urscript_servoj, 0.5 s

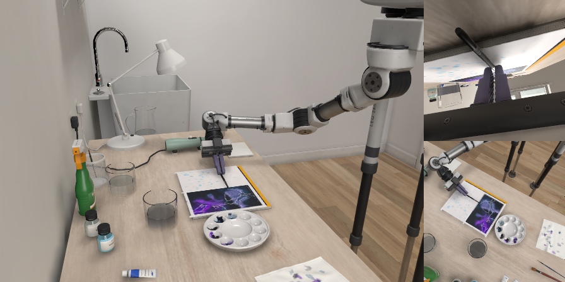R joints 77 54 -71 71 -76 101 -95, 690 -215 27, 3 81 -59, -100 4 0, 5. Torso joints 636. Camera 999 899 575, -23 -91 -35, -97 24 -1
servoj([1.3467, 0.9379, -1.2397, 1.2338, -1.3350, 1.7633, -1.6496])
rq_move(244)
set_torso([0.636])

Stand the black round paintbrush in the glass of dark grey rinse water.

servoj([1.4609, 0.8747, -1.2094, 1.4526, -1.3872, 1.6543, -1.7430])
rq_move(254)
